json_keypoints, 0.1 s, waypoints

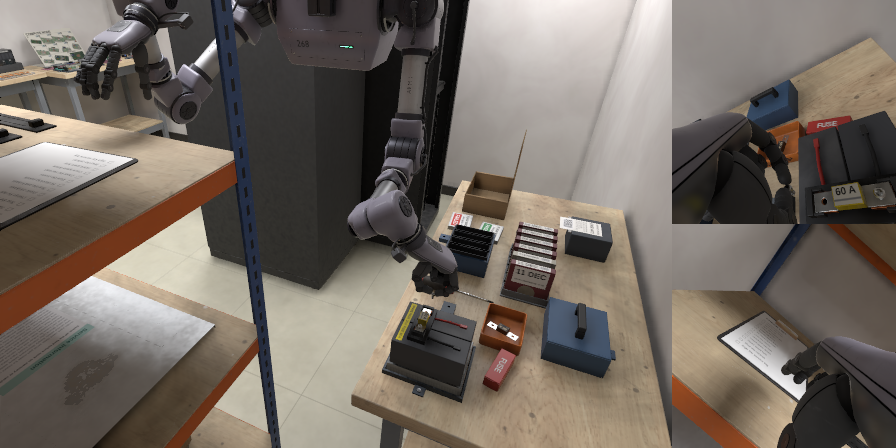R 536 -224 543, 26 -2 -97, 96 5 26, 96, tips 15 -12 123, 26 105 124, 5 106 125, -16 106 122, -40 102 103. L 409 399 145, 0 0 -100, 36 -93 0, 0, tips 15 -36 108, 21 -54 110, 5 -44 63, -12 -42 56, -28 -40 51. Base. Camera 1144 476 755, -79 -33 -52, -39 92 0
{"right": {"points": [504.9, -221.7, 658.8, 480.0, -226.8, 528.0, 591.9, -220.4, 557.8], "thumb": [15.0, -12.0, 123.1], "index": [25.9, 105.4, 124.4], "middle": [5.0, 106.3, 125.3], "ring": [-16.1, 106.2, 121.7], "little": [-39.7, 102.0, 103.2]}, "left": {"points": [409.2, 398.3, 265.5, 412.9, 389.2, 145.5, 405.8, 407.9, 145.5], "thumb": [14.8, -36.3, 108.4], "index": [21.5, -53.8, 109.8], "middle": [5.0, -44.2, 62.7], "ring": [-11.7, -42.5, 55.9], "little": [-27.7, -39.8, 51.3]}, "base": [0.0, 0.0, 0.000]}

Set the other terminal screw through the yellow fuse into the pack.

{"right": {"points": [505.8, -222.1, 659.1, 479.9, -226.7, 528.4, 592.0, -220.6, 557.4]}, "left": {"points": [430.8, 392.1, 266.5, 435.5, 383.5, 146.5, 426.4, 401.3, 146.5], "thumb": [16.7, -43.3, 105.2], "index": [20.5, -46.9, 105.8], "middle": [5.0, -44.3, 62.6], "ring": [-11.5, -41.6, 56.3], "little": [-27.2, -39.0, 51.9]}, "base": [0.4, -0.7, 0.000]}
